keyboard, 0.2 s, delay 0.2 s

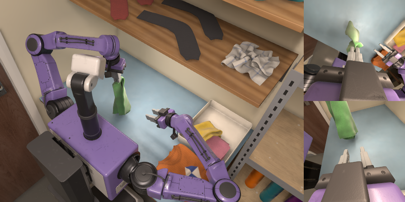R 40 1013 770, -65 48 59, 67 0 74, 36. L -124 850 849, 10 99 10, 96 -7 -29, 4. Base. Camera 1189, 3 76 65, 100 -4 0

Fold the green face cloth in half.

R> a5 r1 w2 e1 L> a2 k1 q8 z2
